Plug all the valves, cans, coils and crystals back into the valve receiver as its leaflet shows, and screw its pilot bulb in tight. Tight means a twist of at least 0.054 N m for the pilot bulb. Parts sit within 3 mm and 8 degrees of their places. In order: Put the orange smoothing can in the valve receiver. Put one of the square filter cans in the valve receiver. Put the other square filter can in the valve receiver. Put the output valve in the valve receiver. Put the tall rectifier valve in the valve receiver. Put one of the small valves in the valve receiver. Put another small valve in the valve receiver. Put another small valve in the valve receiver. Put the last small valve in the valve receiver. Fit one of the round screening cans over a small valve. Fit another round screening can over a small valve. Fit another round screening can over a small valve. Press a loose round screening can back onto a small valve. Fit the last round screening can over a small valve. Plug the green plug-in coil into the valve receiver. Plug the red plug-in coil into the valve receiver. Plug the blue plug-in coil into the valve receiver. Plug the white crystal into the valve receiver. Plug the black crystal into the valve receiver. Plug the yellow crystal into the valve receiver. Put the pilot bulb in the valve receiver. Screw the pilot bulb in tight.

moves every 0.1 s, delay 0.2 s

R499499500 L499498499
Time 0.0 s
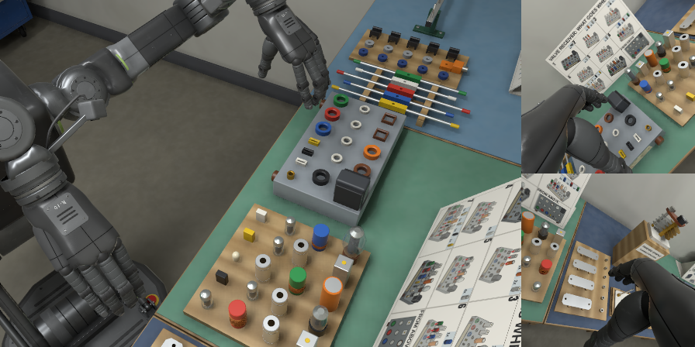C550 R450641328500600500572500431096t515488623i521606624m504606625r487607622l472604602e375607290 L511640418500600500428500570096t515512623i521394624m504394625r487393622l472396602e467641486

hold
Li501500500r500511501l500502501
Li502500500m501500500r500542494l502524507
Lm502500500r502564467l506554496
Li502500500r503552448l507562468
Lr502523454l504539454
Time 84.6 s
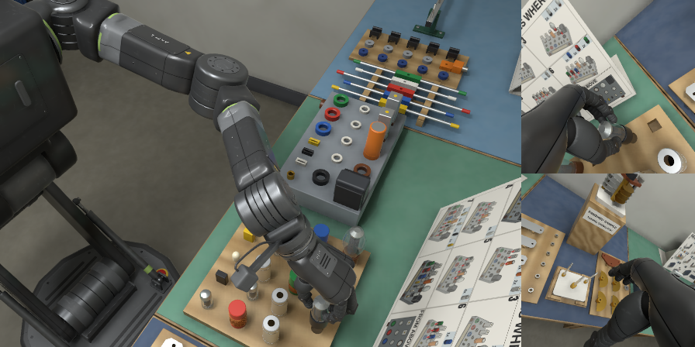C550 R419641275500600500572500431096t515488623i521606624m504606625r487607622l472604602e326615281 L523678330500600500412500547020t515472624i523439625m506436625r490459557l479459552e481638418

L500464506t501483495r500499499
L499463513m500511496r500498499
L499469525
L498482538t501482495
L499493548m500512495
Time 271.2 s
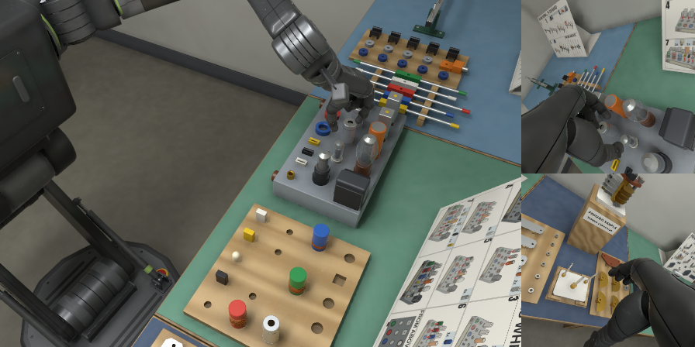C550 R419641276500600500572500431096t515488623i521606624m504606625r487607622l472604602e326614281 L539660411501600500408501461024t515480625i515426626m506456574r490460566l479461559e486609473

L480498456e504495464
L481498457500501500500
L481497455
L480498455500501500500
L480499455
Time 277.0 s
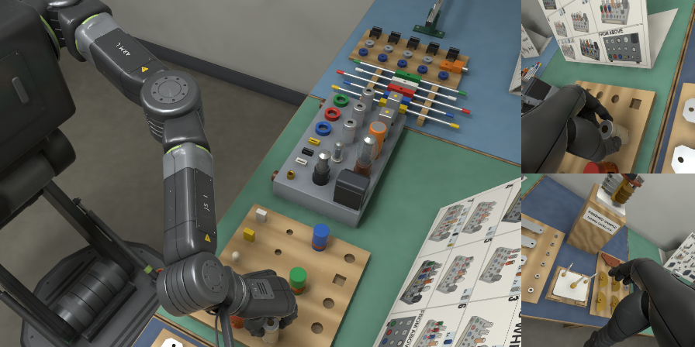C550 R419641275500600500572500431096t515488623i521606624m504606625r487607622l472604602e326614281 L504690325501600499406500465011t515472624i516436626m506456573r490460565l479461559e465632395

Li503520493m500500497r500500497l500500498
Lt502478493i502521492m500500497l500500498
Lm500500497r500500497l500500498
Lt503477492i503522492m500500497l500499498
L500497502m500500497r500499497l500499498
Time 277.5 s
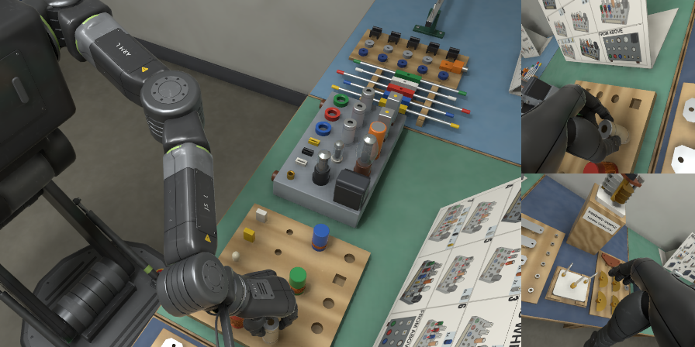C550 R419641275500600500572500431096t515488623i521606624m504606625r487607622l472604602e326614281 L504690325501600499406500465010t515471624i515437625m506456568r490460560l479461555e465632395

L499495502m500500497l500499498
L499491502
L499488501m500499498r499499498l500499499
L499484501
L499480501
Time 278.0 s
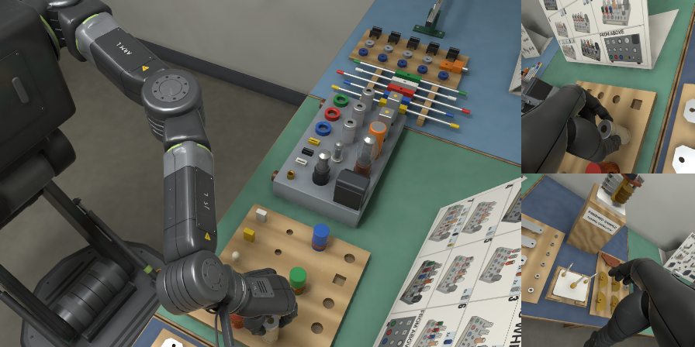C550 R419641275500600500572500431096t515488623i521606624m504606625r487607622l472604602e326614281 L504688326501600499406501465009t516470624i515436625m506456564r491459557l479460552e465630395

L500477502
L500474502
L500470502
L499466501
L499463501
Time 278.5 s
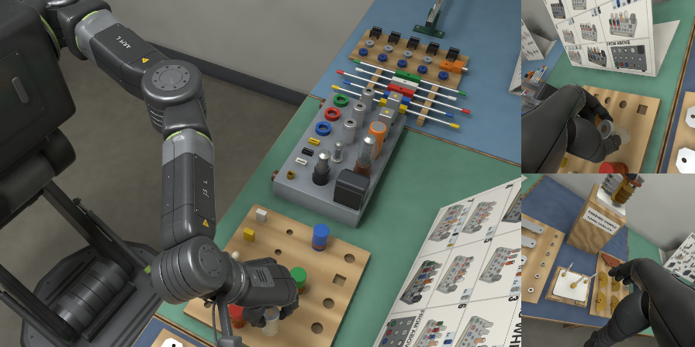C550 R419641275500600500572500431096t515488623i521606624m504606625r487607622l472604602e326614281 L504678325501600499406500465010t516470624i515436625m506455563r490458556l478459552e466625396

L499460502
L503460510e504477507
L508465523e516479520
L514475536e526484533
L517488544500501501500
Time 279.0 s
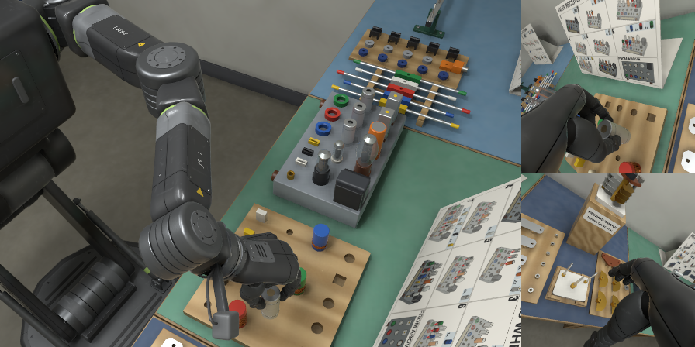C550 R419641275500600500572500431096t515488623i521606624m504606625r487607622l472604602e326614281 L504660327501600499406501465010t516470624i515436625m506455563r490458556l478459551e469615399

L518495548
L518499548
L518499548
L517499548
L517498548e516500545
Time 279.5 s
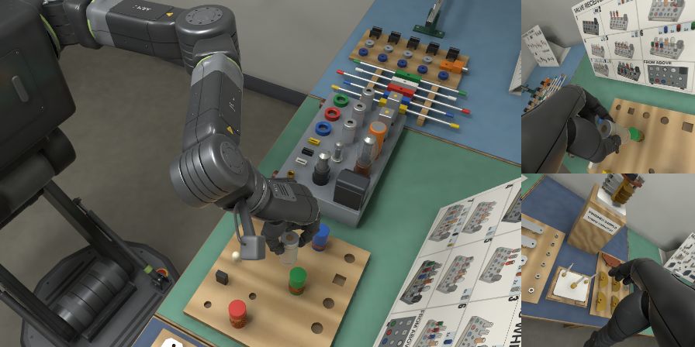C550 R419641276500600500572500431096t515488623i521606624m504606625r487607622l472604602e326614281 L513655348501600499406500466010t516470624i515436625m506455563r490458556l478459551e483614421

L517498547e512497543
L518498546
L518496547
L517500548
L518498548
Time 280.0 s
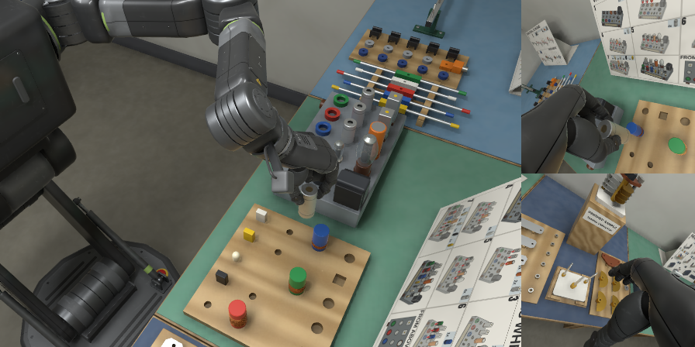C550 R419640275500600500572500431096t515488623i521606624m504606625r487607622l472604602e326614281 L521654371501600499406500466010t516470624i515436625m506455563r490458556l478459551e489614443

L518498547501501500500e500500543
L518498546e498499542
L518498544e497500538
Re501503500 L517500543e494504537
L516499541e494503534
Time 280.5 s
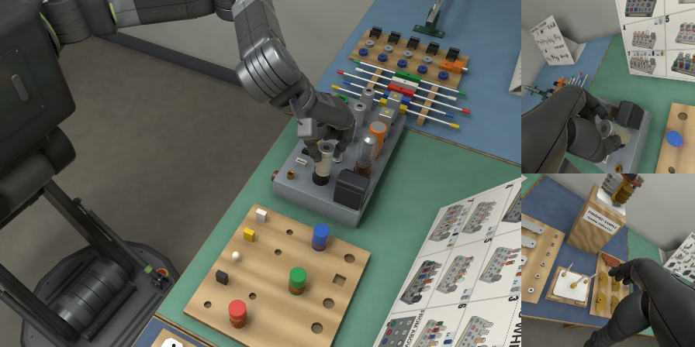C550 R419641276500600500572500431096t515488623i521606624m504606625r487607622l472604602e326615281 L530654393500600500406500467010t516470624i515436625m506455563r490458556l478459551e489615464

L515498538e493501531
L513501536500500500500
L511501533
L508504527
L506510520
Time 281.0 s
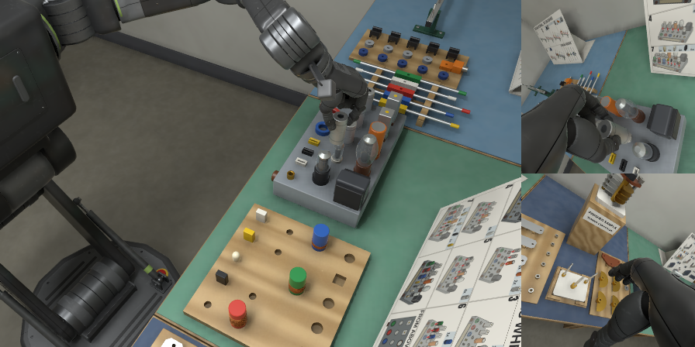C550 R419641276500600500572500431096t515488623i521606624m504606625r487607622l472604602e326614281 L538655412500600500406500467010t516470624i515436625m506455563r490458556l478459551e486616479

L504515512
L502517506
L500515502
L499512500
L499507500
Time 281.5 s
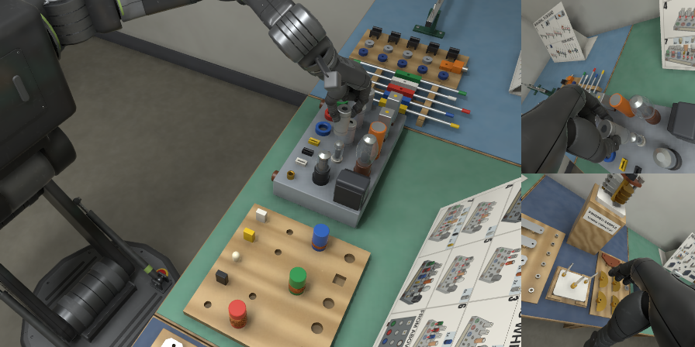C550 R419641276500600500572500431096t515488623i521606624m504606625r487607622l472604602e326614281 L540661419500600500406500467010t516470624i515436625m506455563r490458556l478459551e484620483

L499504500
hold
hold
hold
hold
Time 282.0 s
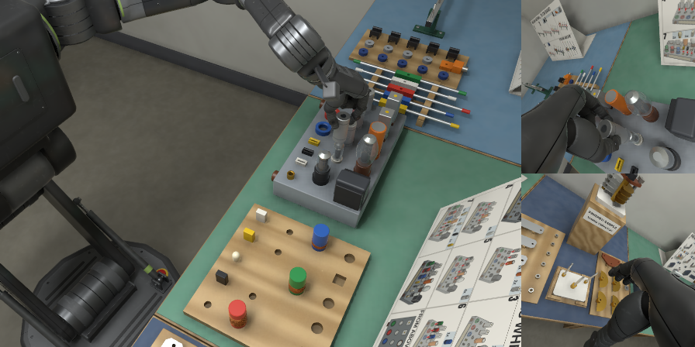C550 R419641276500600500572500431096t515488623i521606624m504606625r487607622l472604602e326614281 L540664419500600500406500467010t516470624i515436625m506455563r490458556l478459551e484621483

hold
L499498500
hold
hold
L500499500
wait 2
L499500500
L499501499
L500503498501500499500
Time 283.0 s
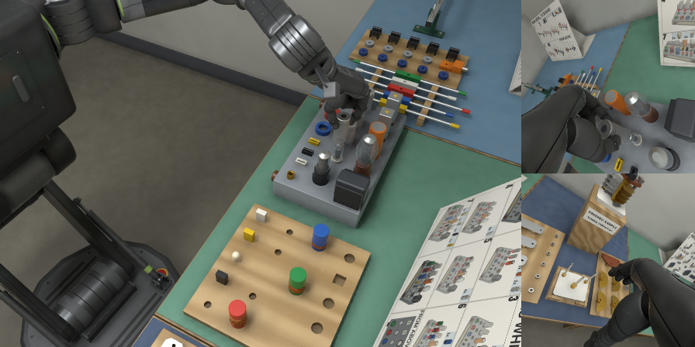C550 R419641276500600500572500431096t515488623i521606624m504606625r487607622l472604602e326614281 L540664419500600500406500467010t516470624i515436625m506455563r490458556l478459551e484621483

L501503498
L500503498
L500503499
L499505501
L499505501
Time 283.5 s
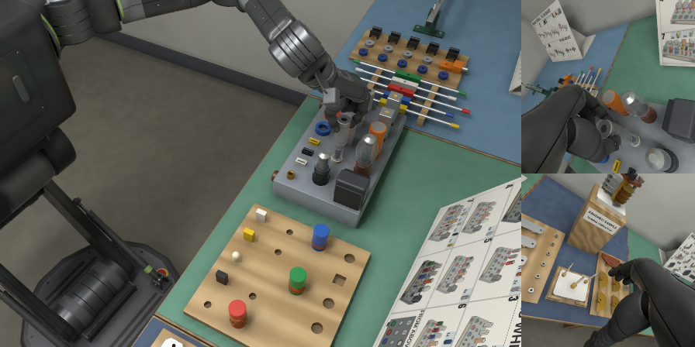C550 R419641276500600500572500431096t515488623i521606624m504606625r487607622l472604602e326614281 L541666418501600501406501467009t516470624i515436625m506455563r490458556l478459551e485621482

L499505501
L499504500
L499505501
L499504501
L499504501
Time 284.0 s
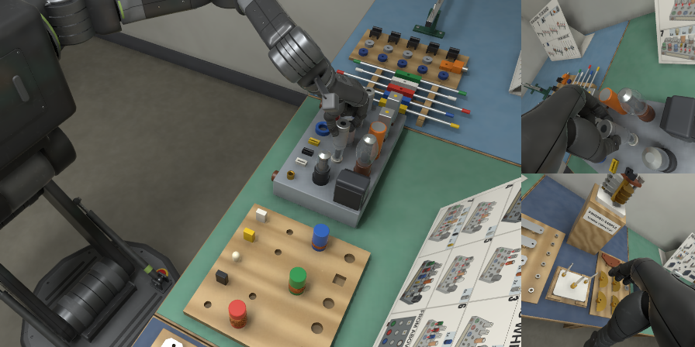C550 R419641276500600500572500431096t515488623i521606624m504606625r487607622l472604602e326614281 L540668418501600501406501467009t516470624i515436625m506455563r490458556l478459551e485622482

L500505501
L500506501e500498500
L499506501
L499505501t502479493r500499499l500499499
L499504500
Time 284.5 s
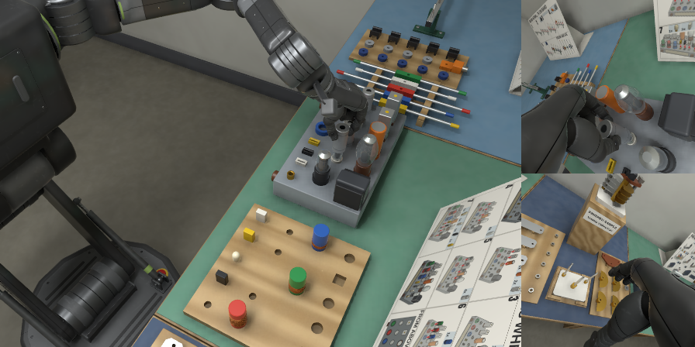C550 R419641276500600500572500431096t515488623i521606624m504606625r487607622l472604602e326614281 L541671418501600501406501467009t516470624i515436625m506455563r490458556l478459551e485622482

L500505500
L499505500
L499505500
L499505501
L499505501
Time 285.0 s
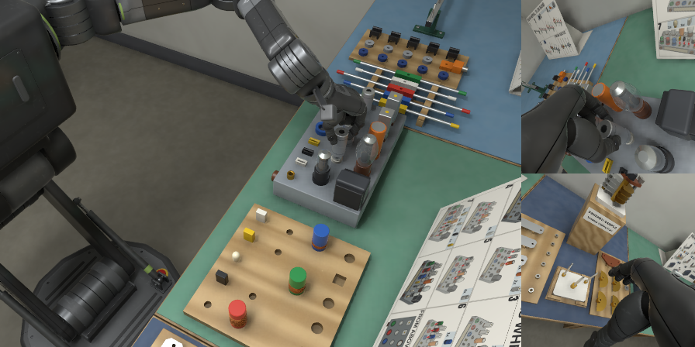C550 R419641276500600500572500431096t515488623i521606624m504606625r487607622l472604602e326614281 L540674418501600501406501467010t516470624i515436625m506455563r490457555l478458551e485623482

L499505501
L499504500
L500503500
L500502500
L500502500
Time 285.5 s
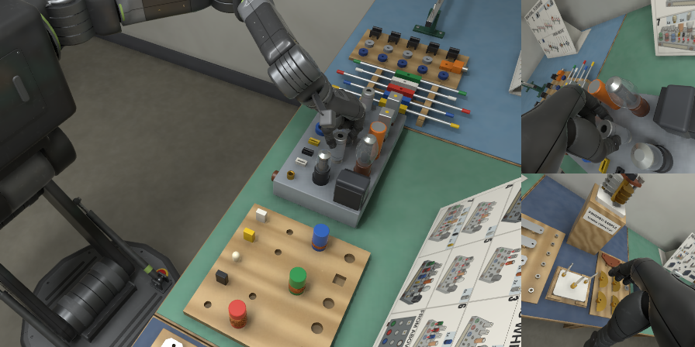C550 R419641276500600500572500431096t515488623i521606624m504606625r487607622l472604602e326614281 L540677418501600501406501467010t516470624i515436625m506455563r490457555l478458551e485625482

L499502501
L499502501
L499502501
L500502501
L500502501
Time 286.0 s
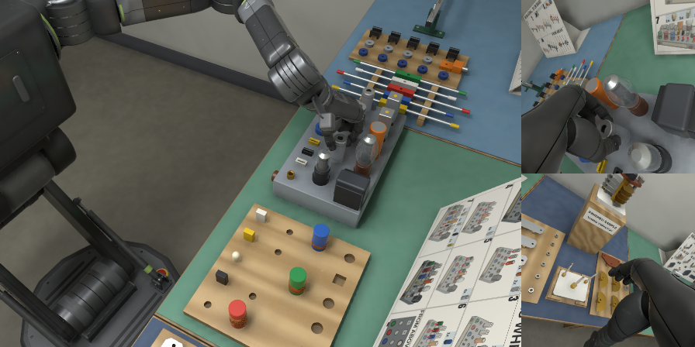C550 R419641276500600500572500431096t515488623i521606624m504606625r487607622l472604602e326614281 L540678418501600501406501467010t516470624i515436625m506455563r490457555l478458551e485625482

L499502501
L499502501
L499502500
L500503500
L500503500
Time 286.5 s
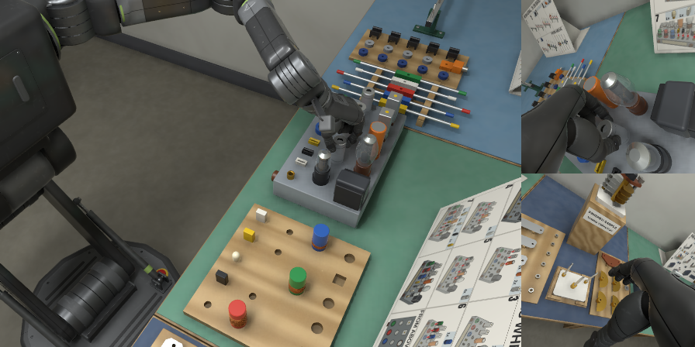C550 R419641276500600500572500431096t515488623i521606624m504606625r487607622l472604602e326614281 L540680418501600501406501467010t516470624i515436625m506455563r490457555l478458551e485626482

L499504500
L499505500
L500500500500500500500
hold
hold
hold
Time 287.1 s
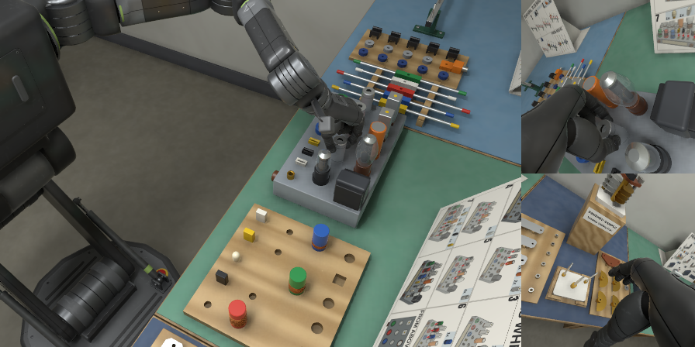C550 R419641276500600500572500431096t515488623i521606624m504606625r487607622l472604602e326614281 L541680418502600501406502467009t515470624i515436625m506455563r490457555l478458551e485626482

hold
hold
L499500500
L499499500
L499498500
L499497500
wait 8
Lt502489497i502512496
Lt500499500i500501500
Lt500501500i500499500
Lt500501500i500499500
L499498500t500502500i500499500
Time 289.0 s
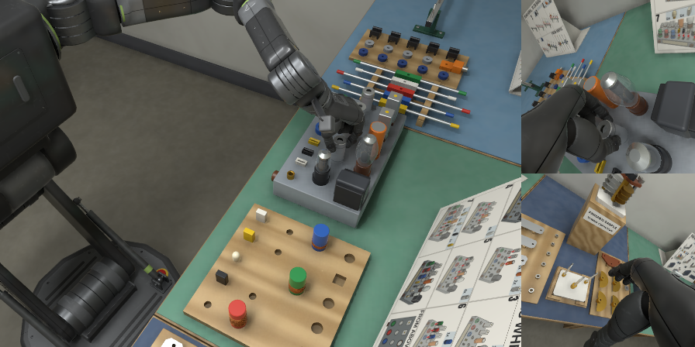C550 R419641276500600500572500431096t515488623i521606624m504606625r487607622l472604602e326614281 L541680418502600501406502467011t515471624i515435626m506455563r490457555l478458551e485626482

Lt500503500i500498500
Lt500508500i500492500m500501504r500501504l500502503
Lm500502507l500501503
Lm500502508r500502507l501502506
Lm500500506r500501504l501501503
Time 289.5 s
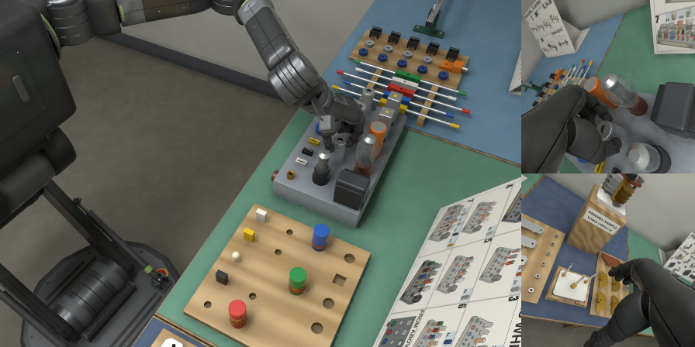C550 R419641276500600500572500431096t515488623i521606624m504606625r487607622l472604602e326614281 L540679418502600501406502467019t515477624i515429626m506456565r490458557l478459552e485626482

Lm500499504
Lm500499503r500500502l500500502
Lr500500502
Lr500500502
L500497501r500500502l500500502
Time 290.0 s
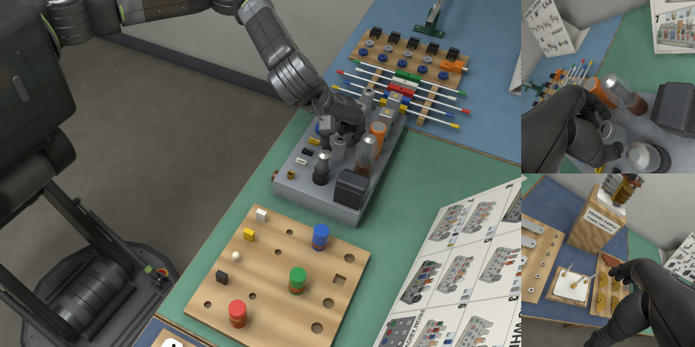C550 R419641276500600500572500431096t515488623i521606624m504606625r487607622l472604602e326614281 L540679418501600501406502467024t515480624i515426626m506456574r490459564l478460558e485626482

L500493500r500500502
L500487500l501501502
L499483500
L499479501
L499475501
L499473501
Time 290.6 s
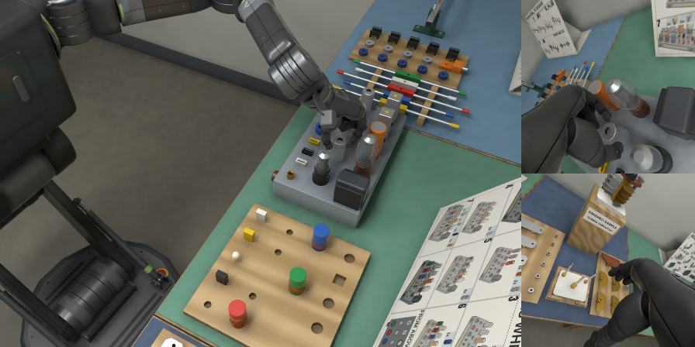C550 R419641276500600500572500431096t515488623i521606624m504606625r487607622l472604602e326614281 L540675418501600501406502467024t515480624i515426626m506456574r490460566l479461560e485624482

L499473500
L500475500
L500479501
L499485501
hold
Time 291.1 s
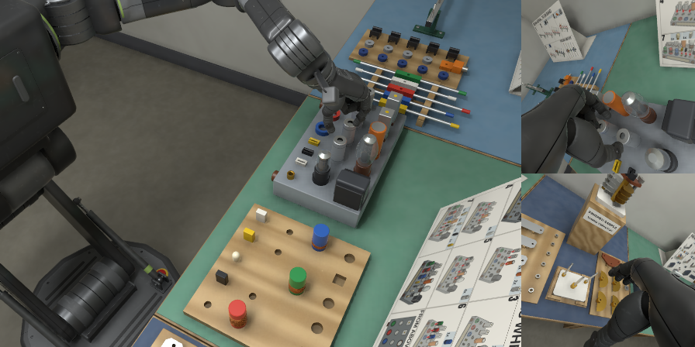C550 R419641276500600500572500431096t515488623i521606624m504606625r487607622l472604602e326614281 L541663418502600501406502467024t515480624i515426626m506456574r490460566l479461560e485620482

L499497500
hold
hold
L496499493500501500500t500501500e501496496
L493500486
L490500477500501500500
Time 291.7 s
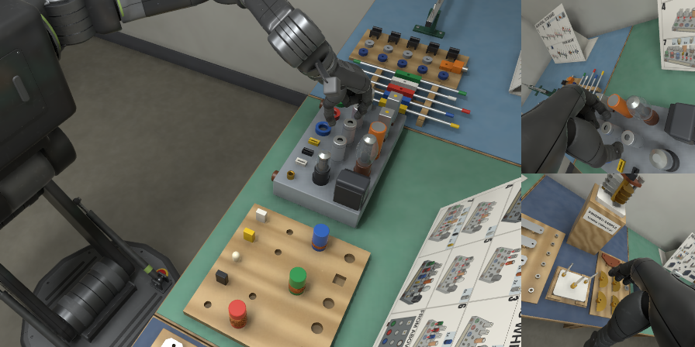C550 R419641276500600500572500431096t515488623i521606624m504606625r487607622l472604602e326614281 L540660418501600501406502467024t515480624i515426626m506456574r490460566l479461560e485619481

L489502473
L487500467500501500500
L486500464500502501500
L485500459e506497468
L484501457500502500500e506496462
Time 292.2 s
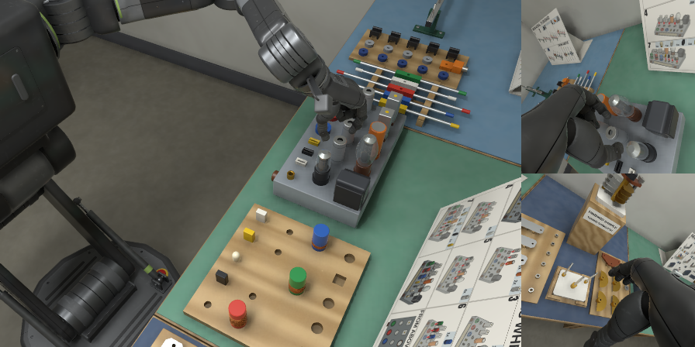C550 R419641276500600500572500431096t515488623i521606624m504606625r487607622l472604602e326613281 L535660405501600501405502469025t515481624i515426626m506456574r490460566l479461560e488619471

L483500455500502500500e504497461
L482500455500502500500e502499461
L483499454499502500500e500498459
L483502454
L483501454499502500500
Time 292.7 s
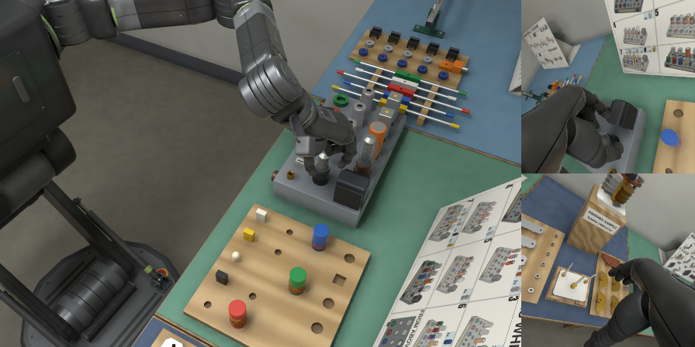C550 R419640275500600500572500431096t515488623i521606624m504606625r487607622l472604602e326613281 L528661383501600501404501472025t515481624i515426626m506456574r490460566l479461560e490618451

L483500454499502500500
L483501455500502501500
L483504457500503501500e489499458
L485513463499502500500
L488523472
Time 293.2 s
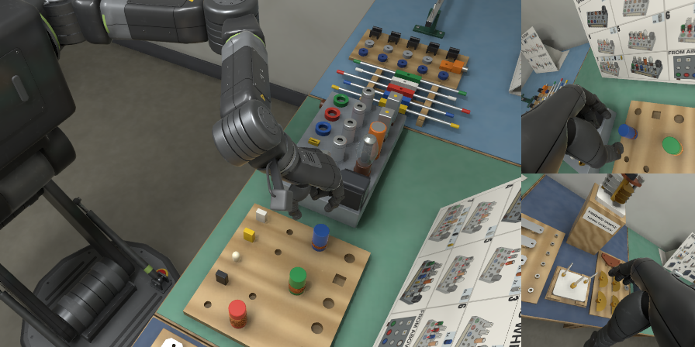C550 R419641275500600500572500431096t515488623i521606624m504606625r487607622l472604602e326613281 L520662360499600501403500475025t515481624i515426626m506456574r490460566l479461560e486618430

L492531484
L496531493
L498527499
L499523501
L499517501
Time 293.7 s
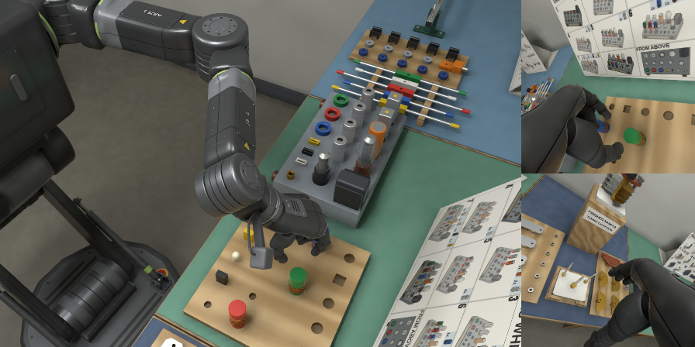C550 R419641275500600500572500431096t515488623i521606624m504606625r487607622l472604602e326613281 L515675349500600500403500476025t515481624i515426626m506456574r490460566l479461560e483625422

L500513501
hold
hold
hold
hold
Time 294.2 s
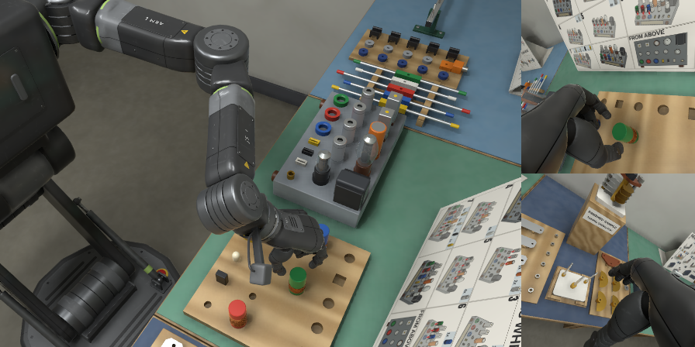C550 R419641275500600500572500431096t515488623i521606624m504606625r487607622l472604602e326613281 L515682349500600500403500476025t515481624i515426626m506456574r490460566l479461560e483628422

hold
L500499502
hold
hold
L500499502
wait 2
Re502506499 L500502501e501506499
L500507501
L500511502
L501511501
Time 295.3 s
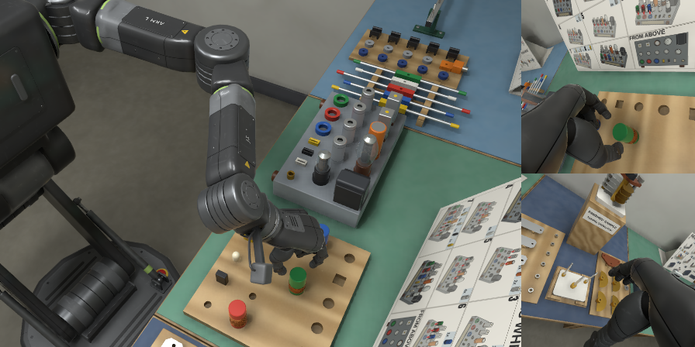C550 R419641275500600500572500431096t515488623i521606624m504606625r487607622l472604602e326615281 L515683349500600500403500476025t515481624i515426626m506456574r490460566l479461560e484630422

L501514502
L500515501
L500512501
L500508501
L500504501
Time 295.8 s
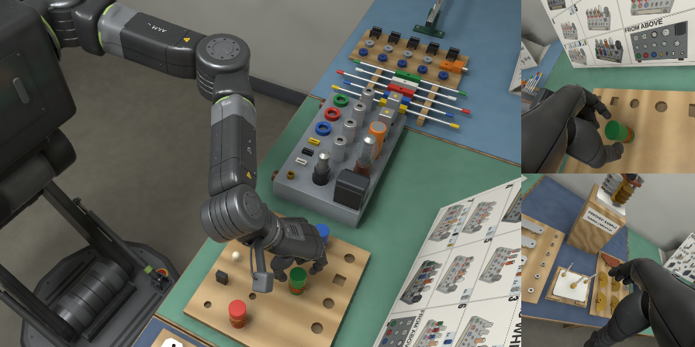C550 R419641275500600500572500431096t515488623i521606624m504606625r487607622l472604602e326615281 L516689349500600500403500476025t515481624i515426626m506456574r490460566l479461560e483634422

L500501501
hold
hold
Lt500495500i500506499
hold
Li500506500
